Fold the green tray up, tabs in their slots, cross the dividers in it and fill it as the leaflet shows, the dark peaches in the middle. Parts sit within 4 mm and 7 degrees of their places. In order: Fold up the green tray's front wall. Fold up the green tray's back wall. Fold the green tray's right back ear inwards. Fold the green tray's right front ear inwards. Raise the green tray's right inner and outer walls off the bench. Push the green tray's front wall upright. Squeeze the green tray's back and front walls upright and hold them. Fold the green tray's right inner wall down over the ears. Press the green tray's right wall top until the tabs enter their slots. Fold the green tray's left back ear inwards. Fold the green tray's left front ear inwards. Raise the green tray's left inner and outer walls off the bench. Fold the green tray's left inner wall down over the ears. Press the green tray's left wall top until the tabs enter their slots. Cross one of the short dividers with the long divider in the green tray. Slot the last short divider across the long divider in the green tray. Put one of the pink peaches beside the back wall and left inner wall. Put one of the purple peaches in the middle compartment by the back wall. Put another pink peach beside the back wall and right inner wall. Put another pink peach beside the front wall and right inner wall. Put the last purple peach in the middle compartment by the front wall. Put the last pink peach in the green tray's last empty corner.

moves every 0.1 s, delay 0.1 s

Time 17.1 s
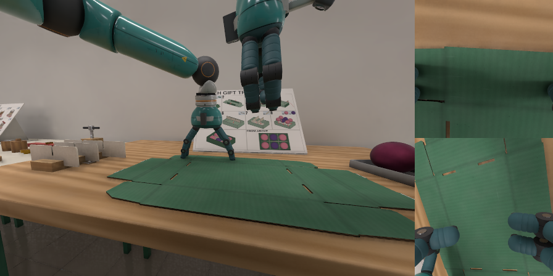C507 R520494307519595526463531412044t500469630i512529630m488530630e584435283 L500526354502598518597502478126t500576645i512426647m488425646e430448319

R503485521502491504500 Lm500510504
R502486520502491503500 Lt500496502
R501489517503491502500 Lm500511504
R501496510502491501500
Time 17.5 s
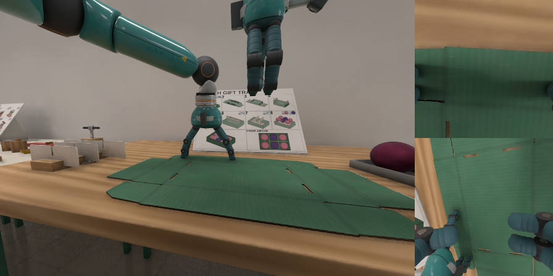C507 R521487315510595531474533409044t500469630i512529630m488530630e589434281 L500526354502598518597502478126t500576645i512426647m488425646e430448319

R497512492501495500500 Lm500511504
R493530473
R493541468 Lt500495502m500511504
R494544471500500500500 Lm500512504
